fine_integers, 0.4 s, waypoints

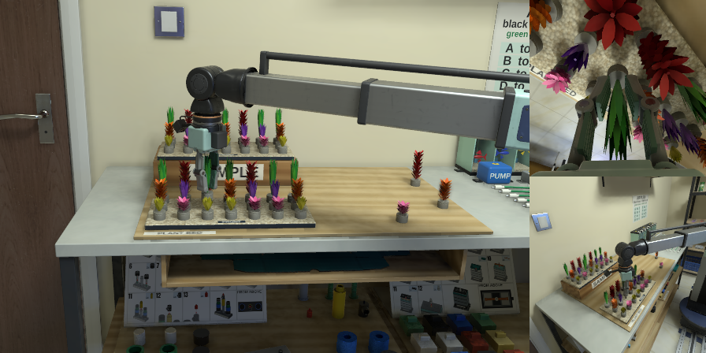R 836 -438 86, 0 0 -100, -70 -71 0, 23. Base. Camera 836 690 445, -11 -95 -29, -99 11 3
83558,-43823,8628,29052,-11952,31,2331,0,0,0

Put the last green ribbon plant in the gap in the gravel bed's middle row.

83547,-43817,5668,29047,-11950,49,1751,-25,3,0
